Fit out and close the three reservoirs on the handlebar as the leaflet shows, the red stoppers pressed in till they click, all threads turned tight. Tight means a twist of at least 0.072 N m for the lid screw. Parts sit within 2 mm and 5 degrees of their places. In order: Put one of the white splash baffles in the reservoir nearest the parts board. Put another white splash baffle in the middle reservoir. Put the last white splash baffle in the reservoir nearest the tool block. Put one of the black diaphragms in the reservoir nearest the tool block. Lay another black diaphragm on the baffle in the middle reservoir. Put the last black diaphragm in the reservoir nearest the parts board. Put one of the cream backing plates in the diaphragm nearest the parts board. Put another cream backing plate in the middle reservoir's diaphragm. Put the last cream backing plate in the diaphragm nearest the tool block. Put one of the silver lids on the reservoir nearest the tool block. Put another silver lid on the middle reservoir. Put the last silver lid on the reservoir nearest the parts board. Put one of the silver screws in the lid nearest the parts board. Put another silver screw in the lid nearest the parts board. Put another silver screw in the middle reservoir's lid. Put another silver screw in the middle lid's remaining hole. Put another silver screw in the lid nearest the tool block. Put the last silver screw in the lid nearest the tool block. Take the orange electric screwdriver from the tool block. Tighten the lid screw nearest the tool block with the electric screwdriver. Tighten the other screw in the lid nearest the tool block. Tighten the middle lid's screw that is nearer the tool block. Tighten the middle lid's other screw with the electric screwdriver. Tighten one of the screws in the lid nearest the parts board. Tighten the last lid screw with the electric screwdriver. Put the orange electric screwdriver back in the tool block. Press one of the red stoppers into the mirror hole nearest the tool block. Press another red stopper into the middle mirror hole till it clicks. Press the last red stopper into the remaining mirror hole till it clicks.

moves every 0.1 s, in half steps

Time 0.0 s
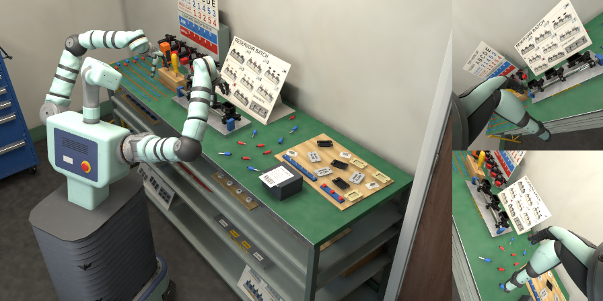C537 R483740646500600500550500587080t513490603i518589604m503590605e458742571 L419743714500600500450500413081t513510603i518411604m503410605e335710714

R496496500 L496498500
R497492498e497492498 L497492498
R496482495e484472492 L495480497e499484490
R494468494501500498500e476452485 L494468494501500498500e495468485
R492456495e479440484 L493458493e496458483
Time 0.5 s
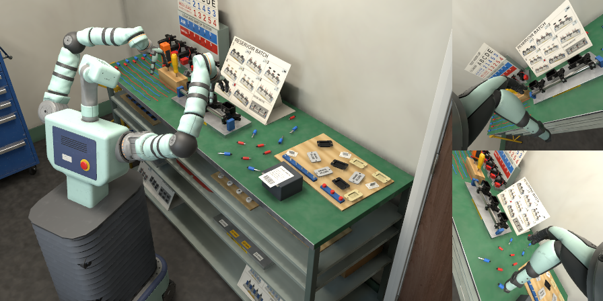C537 R483736646500600500550500587080t513490603i518589604m503590605e455736569 L419739713500600500450500413081t513510603i518411604m503410605e334706712

R493448496e484434487 L493450496e498452482
R497444498e490434494 L496444500e499452480
R497448501e493440496 L497446501501500498500e500454481
R499456502503500499500e497450493 L497456501e500458486
R497458501e499454494 L497460501e501460487
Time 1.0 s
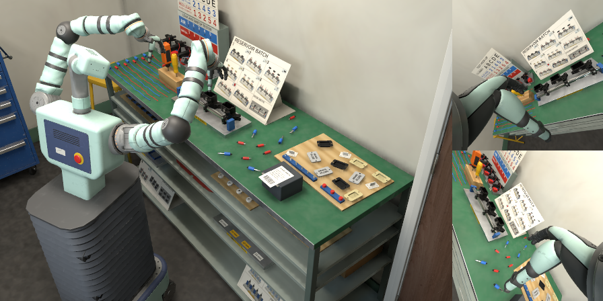C537 R483723645500600501550499587080t513490603i518589604m503590605e451719567 L418725713501600501450501413081t513510603i518411604m503410605e333693707

R496458500e500454496 L498460499e500462488
R496458500500500500500e502454497 L497460501500500500500e502462489
R497458501e504452498 L496458500e500460488
R497456501e504454498 L497458501e500460488
R497456501e501454498 L497458501e502460489
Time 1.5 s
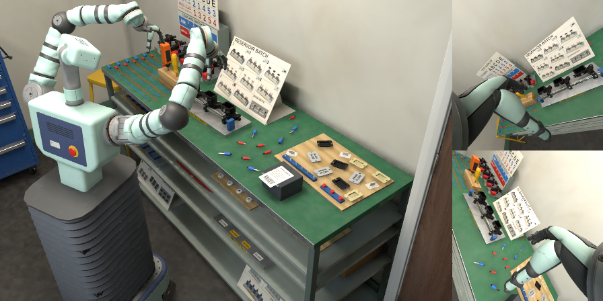C537 R483710645500600501550499587080t513490603i518589604m503590605e451706566 L419713713501600501450501413081t513510603i518411604m503410605e332681703

R497458501e501456498 L497460501e502462489
R497462501e503458499 L497462501e502464489
R497462501e503460499 L497462501e503464492
R499458502500500500500e502456501 L497460501e504464490
R499460502e502456501 L497462501500500500500e504464490
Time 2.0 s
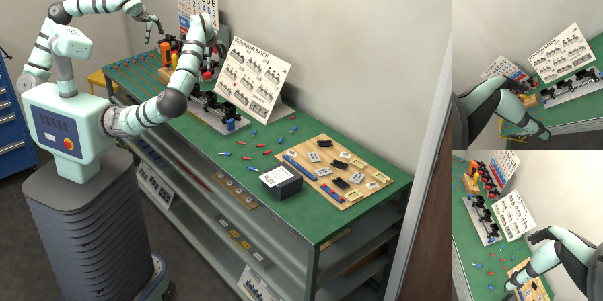C537 R483700646500600500550500587080t513490603i518589604m503590605e451693565 L419703713500600501450501413081t513510603i518411604m503410605e332671700

R497464501e501458498 L496466502e503464492
R497470501e500458496 L498470503e503464495
R497480501500500500500e499468497 L499480502e504476498
R497492501e499484502 L497494501498500499500e503492499
hold
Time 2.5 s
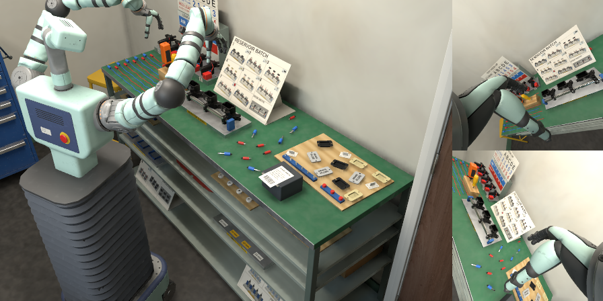C537 R483696646499600500550500587080t513490603i518589604m503590605e450684564 L419699714500600500450500413081t513510603i518411604m503410605e332663699

L497496501500500500500
hold
R497494498
B501499499
B504496491
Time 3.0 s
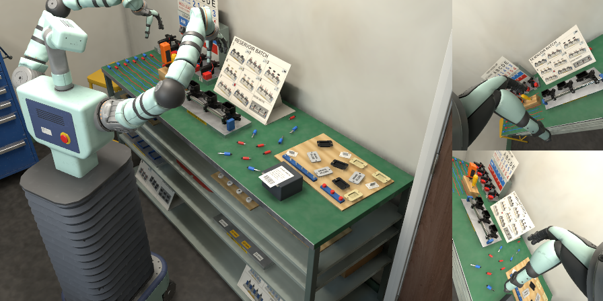C537 R484695646500600500550500587080t513490603i518589604m503590605e450684564 L420698713500600500450500414081t513510603i518411604m503410605e333663699

B509490478
B514482464
B520476452
B524471442
B527466434
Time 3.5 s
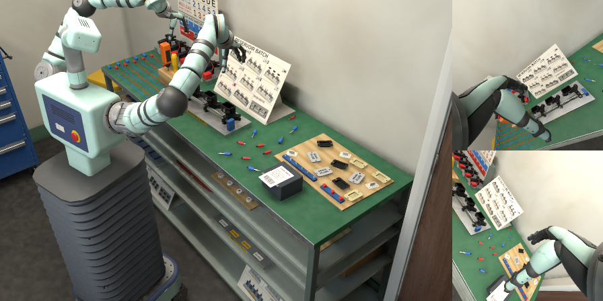C537 R501695624500600500564500577080t513490603i518589604m503590605e454685551 L450698702500600500436500424081t513510603i518411604m503410605e358664702

B528464430
B528464428
B528464430
B526467435
B523471443
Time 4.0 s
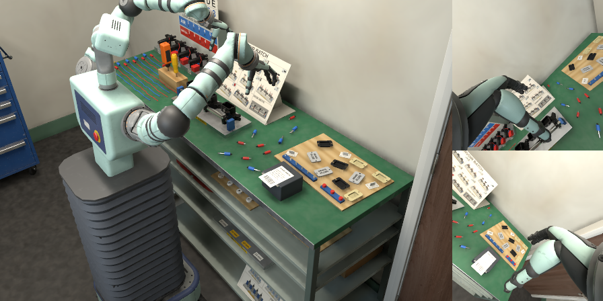C537 R521696585500600501582500557080t513490603i518589604m503590605e455684527 L491698673500600500418500443081t513510603i518411604m503410605e402663697

B519476454
B514483466
L490494505 B508491480
hold
B500499499
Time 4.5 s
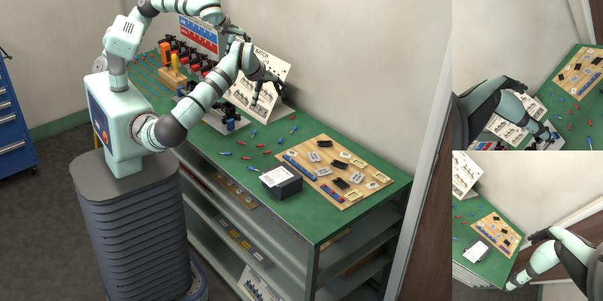C537 R525695571500600501587500550080t513490603i518589604m503590605e454684517 L503698661500600500413500450081t513510603i518411604m503410605e419663693

B501499499
B502499497
R508502496 B502498495
B503496493
B503496492
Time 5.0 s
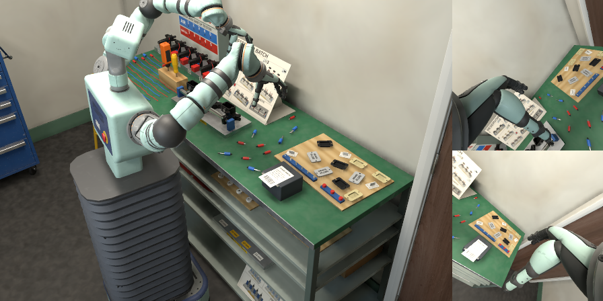C537 R526696568500600501588500548080t513490603i518589604m503590605e455685515 L506698659500600500412500452081t513510603i518411604m503410605e423664691

B504496491
B504495490
B505494489
B505494488
B506494486
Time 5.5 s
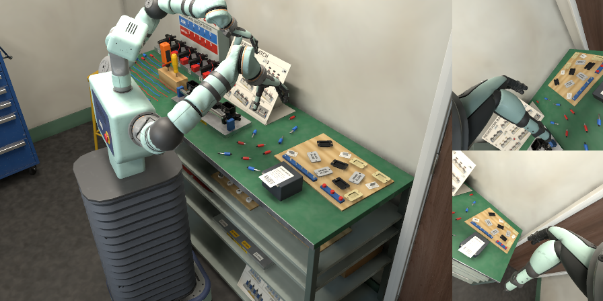C537 R526695561500600500590500545080t513490603i518589604m503590605e454684512 L510698653500600500410500456081t513510603i518411604m503410605e429663689

B506493485
B506493485
B506493485
B507492484
B507492484
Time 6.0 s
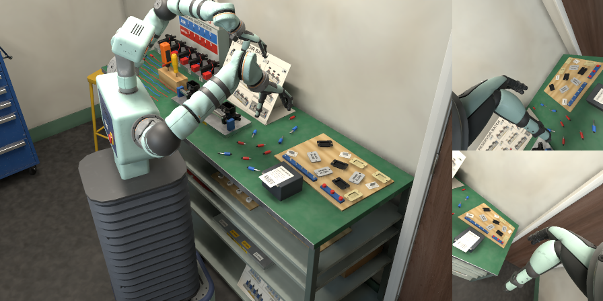C537 R527695551500600500592500539080t513490603i518589604m503590605e452684506 L517698644500600500408500461081t513510603i518411604m503410605e438663685

B507492484
B507492484
B507492484
B507492484
B507492484
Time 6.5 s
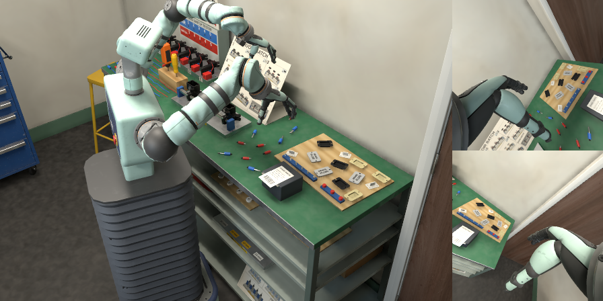C537 R529695541500600501594500533080t513490603i518589604m503590605e450684501 L524698634500600500406500467081t513510603i518411604m503410605e447663680

B506492484
B506493485
B506493486
B506493486
B506494487
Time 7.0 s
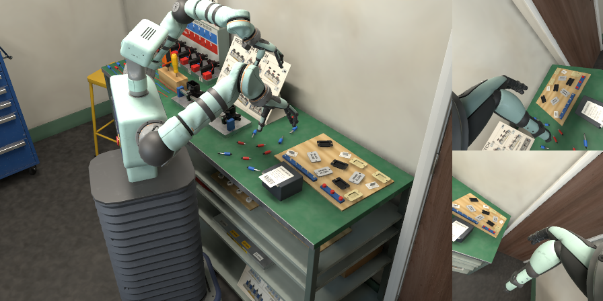C537 R529695532500600501596500528080t513490603i518589604m503590605e448684496 L529698625500600500404500472081t513510603i518411604m503410605e456663675

B505495489
B504495490
B504495490
B504496492
B503497493
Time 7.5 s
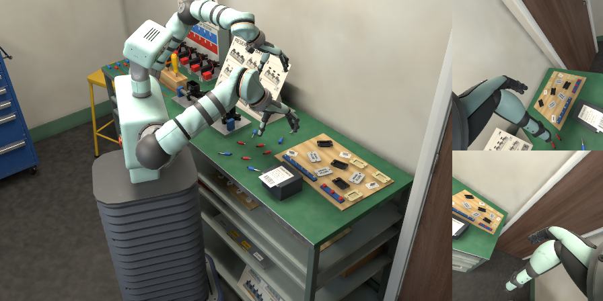C537 R529695526500600501597500524080t513490603i518589604m503590605e447684493 L532698619500600500403500476081t513510603i518411604m503410605e461663671

B502497494
B502498496
B501499498
hold
hold
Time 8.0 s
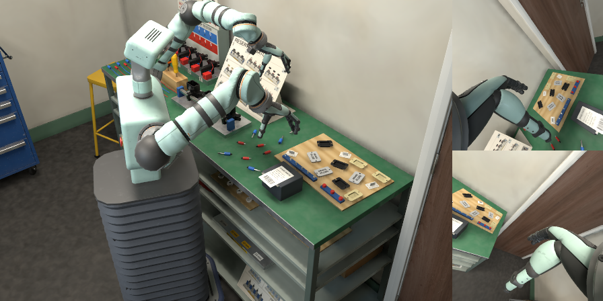C537 R529695524500600501597500523080t513490603i518589604m503590605e446684492 L533698617500600500403500477081t513510603i518411604m503410605e463663670

hold
hold
hold
hold
hold
hold
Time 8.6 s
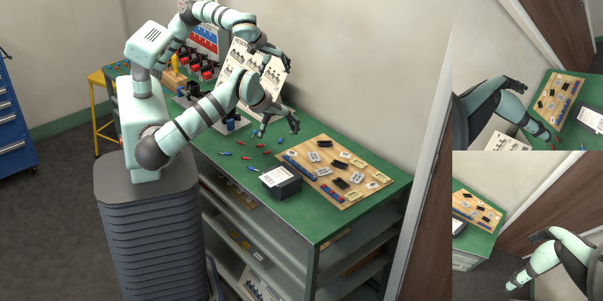C537 R529695524500600501597500523080t513490603i518589604m503590605e446684492 L533698617500600500403500477081t513510603i518411604m503410605e463663670

hold
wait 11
E504501
E522507
E551517
E585528
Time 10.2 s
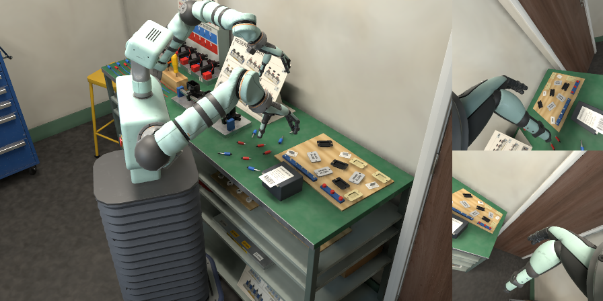C537 R529695524500600501597500523080t513490603i518589604m503590605e446684492 L533698617500600500403500477081t513510603i518411604m503410605e463663670

E613536
E630541
E632542
E620538
E593530
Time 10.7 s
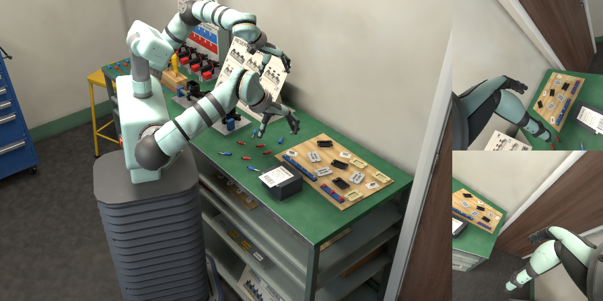C537 R529695524500600500597500523080t513490603i518589604m503590605e446684492 L533698617500600500403500477081t513510603i518411604m503410605e463663670

E558519
hold
hold
hold
hold
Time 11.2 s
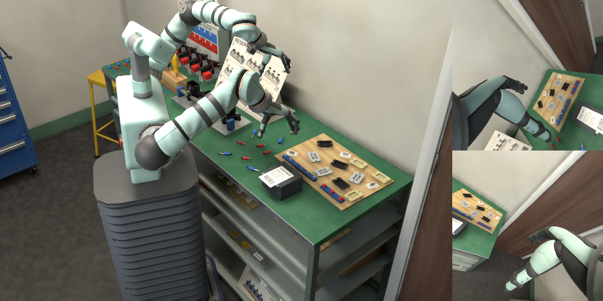C537 R529695524500600501597500523080t513490603i518589604m503590605e446684492 L533698617500600500403500477081t513510603i519411604m504410605e463663670

hold
hold
hold
hold
Li501500500
Li502500500m501500500
Lm502500500
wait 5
L497498500497500500500
L498500493492498501500
L500504482484498500500e506504499
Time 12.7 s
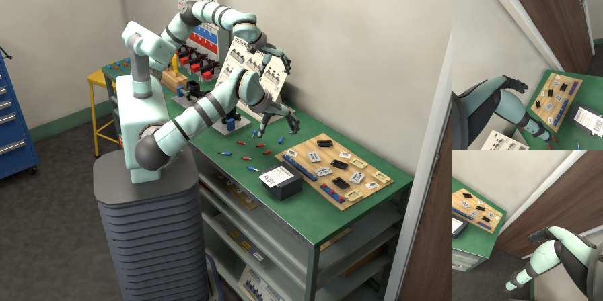C537 R529695524500600500597500523080t513490603i518589604m503590605e446684492 L534698615500600496403499476081t513510603i520411604m505411605e463664670

L500508472475496502500e506506499
L502510460463494504500e510510503
L502510450452490508500e515514504
L501506439443486510500e515514504
L500500430432482514500e518518507
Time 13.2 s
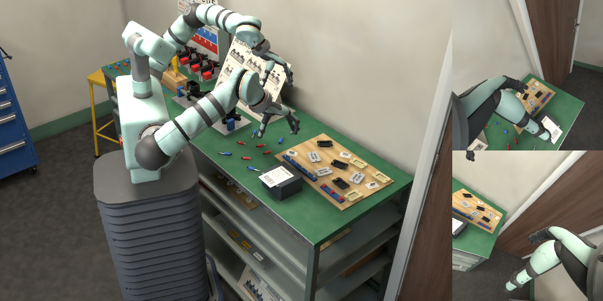C537 R529695524500600501597500523080t513490603i518589604m503590605e446684492 L535701600496589455406481471081t513510603i520411604m505411605e466666671

L500490425421478521500e520522511
L501478423411472530500e522524511
L506464427403466539500e524526512
L514448436394460550500e525528513
L525434451386456559500e524532515
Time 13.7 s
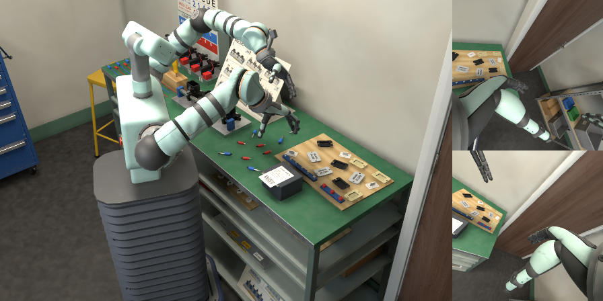C537 R529695524500600501597500523080t513490603i518589604m503590605e446684492 L537692579498529404428433482081t513510603i520411604m505411605e472672673

L536426472380452570500e524532515
L549424497376452582500e526538516
L562428522370452590500
L570442547366452594500
L575464572363454597500
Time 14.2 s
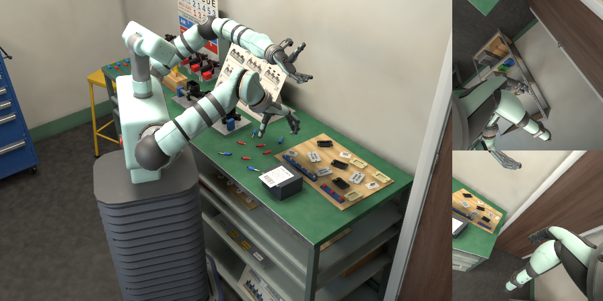C537 R529695524500600500597500523080t513490603i518589604m503590605e446684492 L554671581557444440486422561081t513510603i520411604m505410605e478681677

L576492591362454596500e523542513
L573526607363452594500e518534510
L567560614365450591500e516530506
L557590617369444587500e513526503
L544612616377438580500e510518498
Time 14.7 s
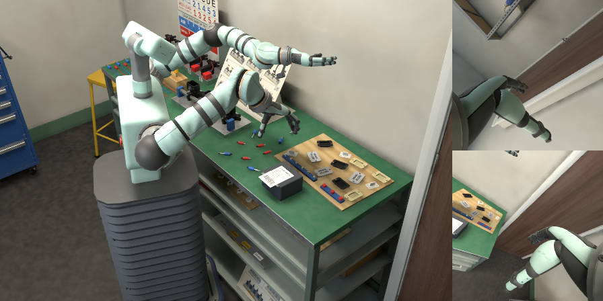C537 R529695524500600501597500523080t513490603i518589604m503590605e446684492 L577688616593514533464533587081t513510603i520411604m505410605e482690680

L528620614385432571500e507512495
L511622607392426562500e507512495
L493618600403420552500e506510492
L478608590415418544500e506510492
L467594579427418536500e506510492
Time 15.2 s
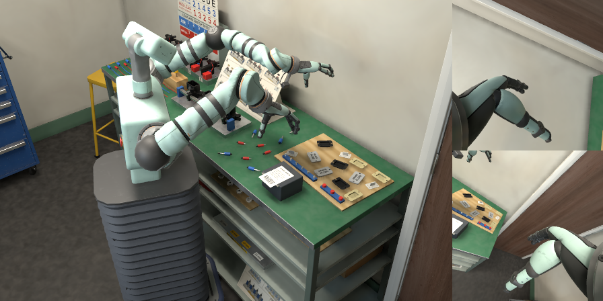C537 R529695524500600501597500523080t513490603i518589604m503590605e446685492 L577720640545582534412547504081t513510603i520411604m505410605e483693681

L458580567439418530500e505508491
L455570558451422525500e506508489
L455556548461428519500
L457546540468434517500
L459536534477442515500
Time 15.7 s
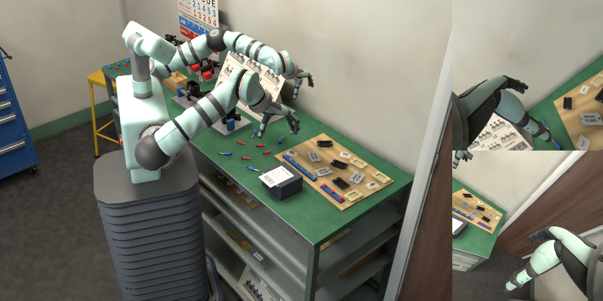C537 R529695524500600501597500523080t513490603i518589604m503590605e446684492 L564740655508599508433512426081t513510603i520411604m505410605e484695680

L463528526483450512500
L469520521487460510500
L475512518492470506500
L481508513496478505500
L486504507497486503500
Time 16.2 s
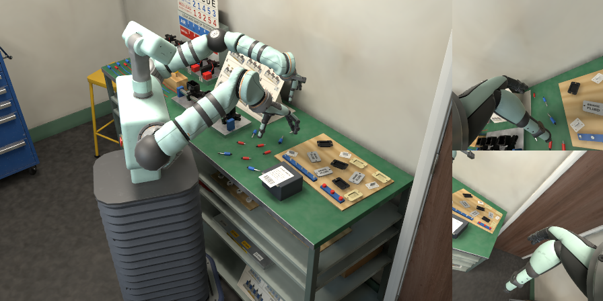C537 R529695524500600500597500523080t513490603i518589604m503590605e446684492 L557745659501600500458501409081t513510603i520411604m505410605e484695680

hold
hold
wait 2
L495496503
L493494505
hold
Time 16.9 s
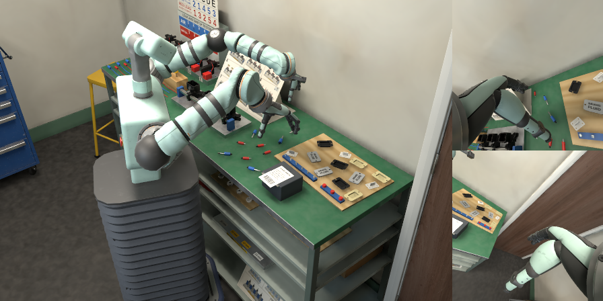C537 R529695524500600501597500523080t513490603i518589604m503590605e446684492 L557745659500600500459500409081t513510603i520411604m505410605e484695680

hold
L497494500i500502501
L497486500t500494501i500509501m500506500
L496480502t500489501i500514501m500512500
L496484502t500488501i500512500m500512500
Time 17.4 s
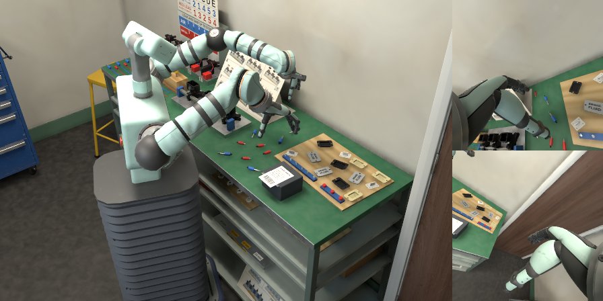C537 R529695524500600501597500523080t513490603i518589604m503590605e446684492 L557744659500600500459500409079t513507604i520417606m505414605e484694680

Lt500488500i500510500m500512500
Lt500489500i500511500m500512500
Lt500488500i500511500m500512500
Lt500488500i500511500m500512500
Lt500489500i500512500m500512500
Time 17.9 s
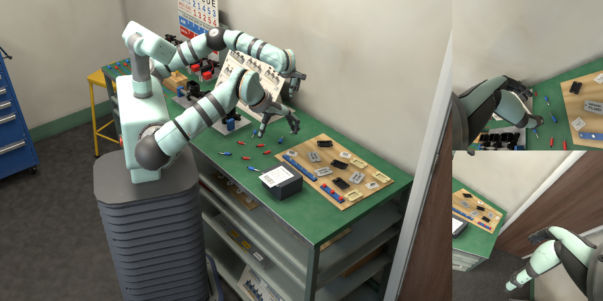C537 R529695524500600500597500523080t513490603i518589604m503590605e446684492 L556742659500600500459500409038t513487605i520437606m505435605e484693679

Lt500490500i500506500m500512500
Lt500491500i500506500m500505500
Lt500496500m500504500
Li500501500m500501500
Lt500494498i500505498m500505498
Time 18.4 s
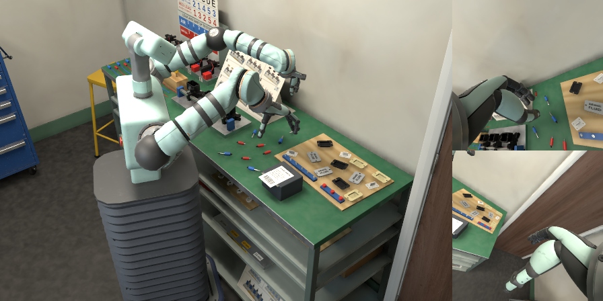C537 R529695524500600501597500523080t513490603i518589604m503590605e446684492 L556742659500600500459500409018t513477605i520446606m505446606e484693679

Lt500498500i500501500m500501500
Lt500495499i500503499m500502499
Lt501491498i499504499m500504499
Lt500501500i500499500m500499500
Lm500498501
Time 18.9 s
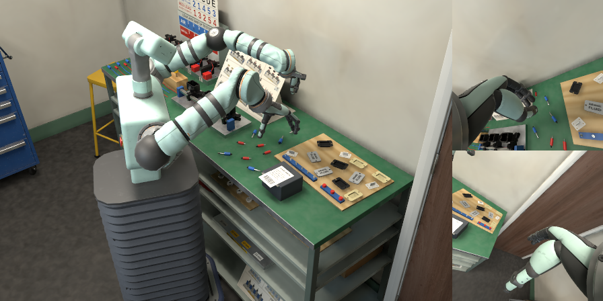C537 R529695524500600501597500523080t513490603i518589604m503590605e446684492 L556742659500600500459500409006t513469603i519450604m505450604e484693680

hold
hold
hold
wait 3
B501499498
hold
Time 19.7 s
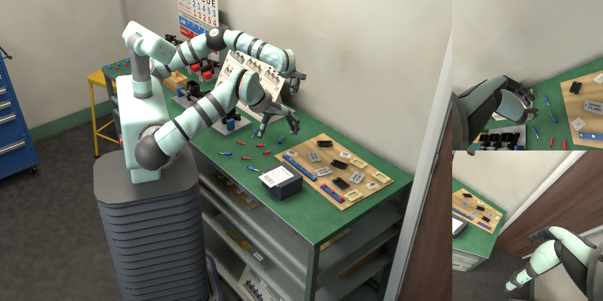C537 R528695524500600500597500523080t513490603i518589604m503590605e446684492 L557742659500600500459500409014t513474604i520447605m505447605e484693679

hold
hold
hold
hold
hold
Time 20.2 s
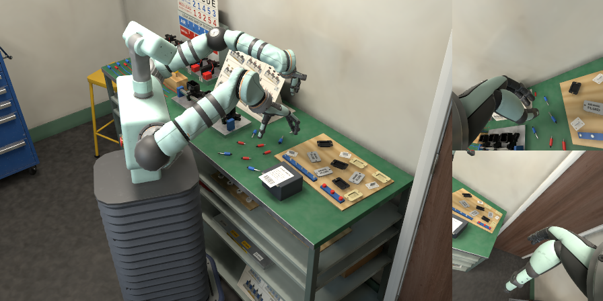C537 R529695524500600500597500523080t513490603i518589604m503590605e446684491 L557742659500600500459500409014t513474604i520447605m505447605e484693679

hold
hold
hold
hold
hold
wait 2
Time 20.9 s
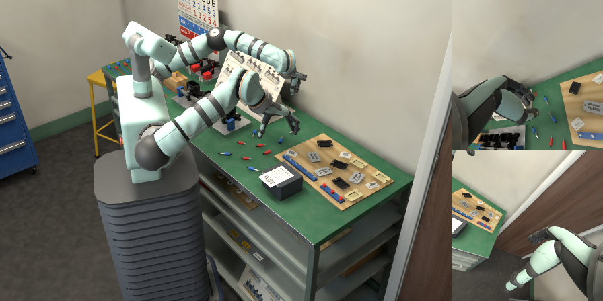C537 R529695523500600501597500523080t513490603i518589604m503590605e446684491 L557742659500600500459500409014t513474604i520447605m505447605e484693679

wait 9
B500500499
B501499496
hold
hold
hold
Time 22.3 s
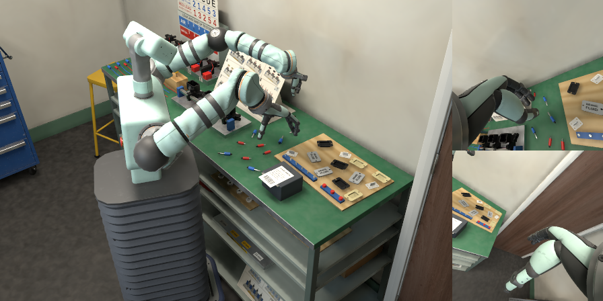C537 R529695522500600501597500522080t513490603i518589604m503590605e446684491 L558743657500600500458500409014t513474604i520447605m505447605e485693678

hold
hold
hold
hold
hold
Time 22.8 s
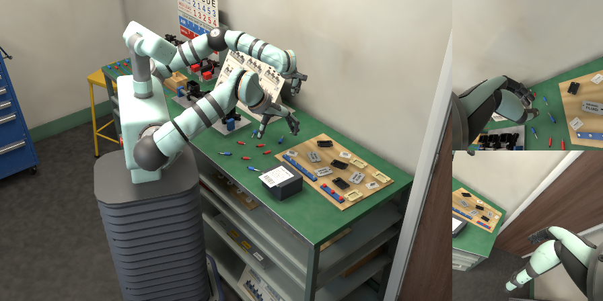C537 R528695523500600500597500522080t513490603i518589604m503590605e445684491 L557742658500600500458500409014t513474604i520447605m505447605e485693678

hold
hold
hold
hold
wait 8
B499496495
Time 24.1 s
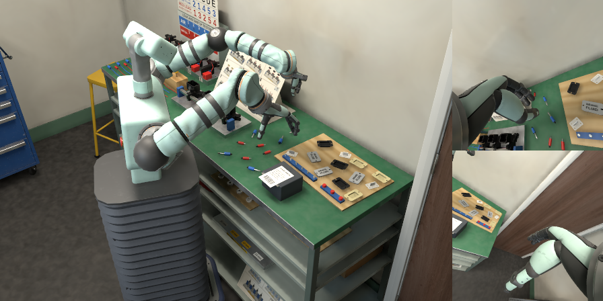C537 R528695523500600501597500522080t513490603i518589604m503590605e445684491 L558742658500600500458500409014t513474604i520447605m505447605e485693678

B498486482
B495473465
B492461451
B491452441
B490449436
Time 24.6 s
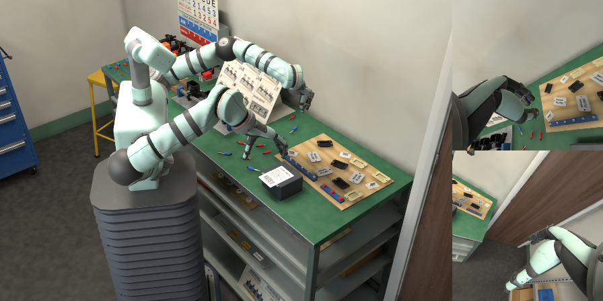C537 R515695492500600500600500508080t513490603i518589604m503590605e428685471 L563743621500600500446500416014t513474604i520447605m505447605e494693651

B490450437
B491455443
B493464453
B495475468
B498488485
